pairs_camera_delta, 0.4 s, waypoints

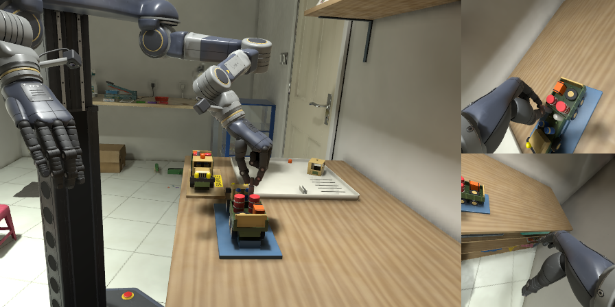R -281 24 545, -6 96 27, 80 21 -57, 96, tips 15 -12 123, 21 106 124, 4 106 125, -13 107 122, -28 104 102. L 48 59 776, -3 97 25, -92 -13 38, 0, tips 15 -37 124, 16 -58 125, 7 -45 63, -10 -43 56, -22 -42 50. Base. Camera 387, 6 -96 -27

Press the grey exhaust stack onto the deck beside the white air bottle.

R: position x=+0 y=+0 z=+0 | L: position x=-1 y=+19 z=+5 rotation rx=-0.1 ry=+0.0 rz=-0.1 thumb thumb_x=+1 thumb_y=-13 thumb_z=-4 index index_x=+2 index_y=+12 index_z=-4 middle middle_x=+0 middle_y=+1 middle_z=+0 ring ring_x=+0 ring_y=+1 ring_z=+0 little little_x=+1 little_y=+1 little_z=+1
